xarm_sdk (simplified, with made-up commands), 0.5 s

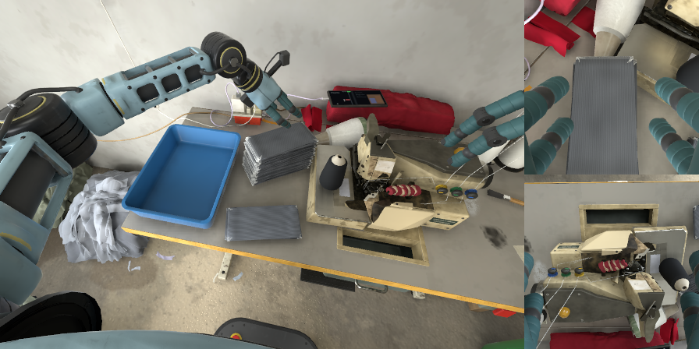R 398 -268 375, 0 0 -100, 0 100 0, 112, tips 19 -66 131, 19 66 131, -19 66 131, -19 -66 131. L 626 56 224, 37 -53 -77, -82 -57 0, 63, tips 19 40 131, 19 -40 131, -19 -40 131, -19 39 131. Camera 126 14 617, 58 12 -80, 20 -98 0
right.set_servo_cartesian([398.3, -267.9, 374.7, -180.0, -0.1, 180.0])
right.set_gripper_position(850)
right.move_thumb(18.6, -65.9, 131.1)
right.move_index(18.6, 65.7, 131.2)
right.move_middle(-18.6, 65.7, 131.2)
right.move_ring(-18.6, -65.7, 131.2)
left.set_servo_cartesian([625.7, 55.6, 224.1, -179.9, -40.0, -55.2])
left.set_gripper_position(480)
left.move_thumb(18.6, 39.8, 131.2)
left.move_index(18.6, -39.5, 131.4)
left.move_middle(-18.6, -39.5, 131.4)
left.move_ring(-18.6, 39.5, 131.4)

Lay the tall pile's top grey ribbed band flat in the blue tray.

right.set_servo_cartesian([398.3, -268.0, 374.7, -179.9, -0.1, 180.0])
left.set_servo_cartesian([646.1, 47.5, 146.3, -179.9, -40.0, -54.7])
left.set_gripper_position(222)
left.move_thumb(18.6, 22.9, 129.3)
left.move_index(18.6, -19.7, 128.6)
left.move_middle(-18.6, -19.7, 128.6)
left.move_ring(-18.6, 19.7, 128.6)
